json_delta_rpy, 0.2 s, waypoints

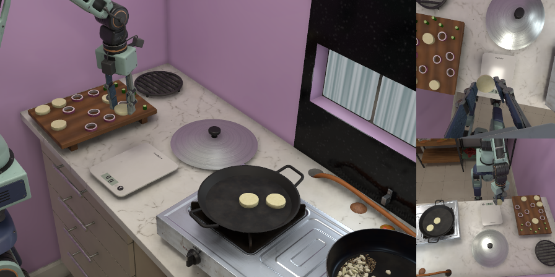R 449 53 212, 6 4 -100, 45 -89 -1, 47. Base. Camera -231 -1235 1101, 50 65 -57, 80 -60 2

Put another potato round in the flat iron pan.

{"arm": {"position": {"x": 18.9, "y": -50.8, "z": 0.2}, "rotation": {"roll": -0.8, "pitch": -0.1, "yaw": -4.5}}, "base": {"forward": -0.1, "left": 0.1, "turn_left": 0.0}}
